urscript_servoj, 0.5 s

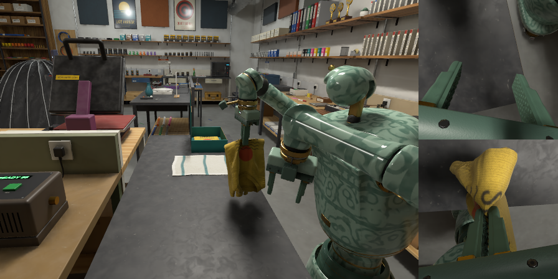R joints 142 26 -97 98 162 -117 102, 472 -95 1067, 0 -1 -100, 15 -99 1, 4. L joints 136 53 -96 120 -92 104 -85, 429 176 1012, -1 -20 -98, -86 50 -9, 63. Torso joints 189. Base. Camera 696 712 1349, -11 -94 -32, -99 11 2
servoj([2.4783, 0.4581, -1.7014, 1.7095, 2.8350, -2.0466, 1.7734]) # right
rq_move(246) # right
servoj([2.3767, 0.9222, -1.6748, 2.1030, -1.6097, 1.8118, -1.4803]) # left
rq_move(109) # left
set_torso([0.189])
set_base([0.000, 0.000, 0.0000])

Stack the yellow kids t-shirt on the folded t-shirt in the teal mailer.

servoj([2.4986, 0.4957, -1.7282, 1.7332, 2.8377, -2.0424, 1.8872]) # right
rq_move(255) # right
servoj([2.3737, 0.9223, -1.6767, 2.1026, -1.6112, 1.8095, -1.4807]) # left
set_torso([0.190])
